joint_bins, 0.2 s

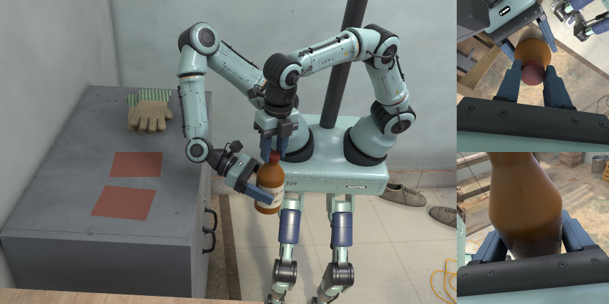R joints -75 -27 -107 132 44 56 37, 245 -197 930, 36 90 -24, 93 -38 0, 73. L joints -73 43 -21 67 -4 84 83, 239 -210 1042, 0 0 -100, -47 88 0, 35. Torso joints 279. Camera 1132 -310 1698, -81 -1 -59, -4 100 4

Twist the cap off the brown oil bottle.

128 128 128 128 128 128 128 177 119 131 110 127 139 130 203 67 128
